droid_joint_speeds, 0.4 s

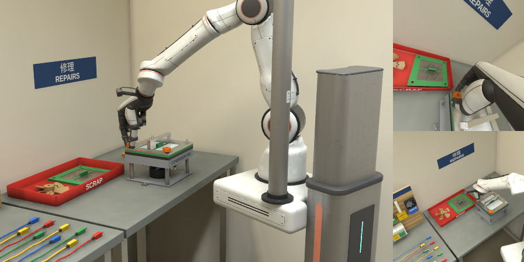R joints -28 10 117 -53 33 63, 592 225 146, 0 2 -100, 99 -12 0, 7, tips 22 47 176, 22 89 178, 9 64 89, -15 61 80, -31 59 73. Torso joints 539. Base. Camera -953 1188 605, 75 -62 -23, -64 -77 0

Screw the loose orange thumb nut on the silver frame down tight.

[-0.23, 0.26, -0.36, -0.30, 1.04, 0.75, 1.00, 0.000, 0.000, 0.000, 0.000, 0.000, 0.000, 0.000, 0.000, 0.000, 0.000, 0.000, 0.000, 0.000, 0.000, 0.000, 0.000, 0.000, 0.000, 0.000]
